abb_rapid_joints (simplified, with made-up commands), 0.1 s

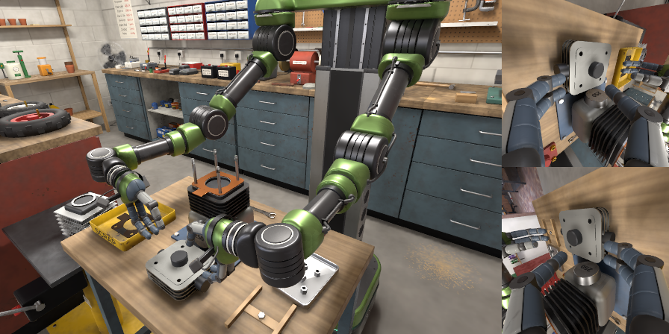R joints 13 48 42 82 -101 88, 720 -160 107, 2 67 -74, -2 -74 -67, 54, tips 0 -36 145, 12 35 147, -12 35 146. L joints -1 49 41 82 -91 89, 725 10 109, -2 -67 -74, -2 -74 67, 58, tips 0 38 145, 12 -37 147, -12 -37 146. Torso joints 510. Base. Camera 1027 395 549, -70 -56 -44, -61 79 -4
T_ROB_R: MoveAbsJ [12.6,47.8,41.8,81.8,-100.6,87.8], v10, fine, tool0;
T_ROB_R: g_MoveTo 53.7;
T_ROB_R: Set_thumb [0.0,-35.8,145.3];
T_ROB_R: Set_index [11.5,35.1,146.5];
T_ROB_R: Set_middle [-11.5,35.0,146.3];
T_ROB_L: MoveAbsJ [-0.7,48.7,40.6,82.0,-91.0,89.0], v10, fine, tool0;
T_ROB_L: g_MoveTo 58.2;
T_ROB_L: Set_thumb [0.0,38.3,145.4];
T_ROB_L: Set_index [11.5,-36.9,146.6];
T_ROB_L: Set_middle [-11.5,-37.2,146.4];
Set_torso [509.9];
Set_base [0.0,0.0,0.0];

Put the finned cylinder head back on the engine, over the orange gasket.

T_ROB_R: MoveAbsJ [12.6,47.8,41.5,81.7,-100.6,87.4], v200, fine, tool0;
T_ROB_R: g_MoveTo 53.5;
T_ROB_R: Set_thumb [0.0,-36.5,145.3];
T_ROB_R: Set_index [11.5,35.6,146.5];
T_ROB_R: Set_middle [-11.5,35.5,146.4];
T_ROB_L: MoveAbsJ [-0.7,49.0,39.6,82.0,-91.0,88.3], v200, fine, tool0;
T_ROB_L: Set_thumb [0.0,38.3,145.3];
T_ROB_L: Set_index [11.5,-36.2,147.4];
T_ROB_L: Set_middle [-11.5,-37.3,146.3];
Set_torso [483.2];
Set_base [0.1,-0.1,0.0];
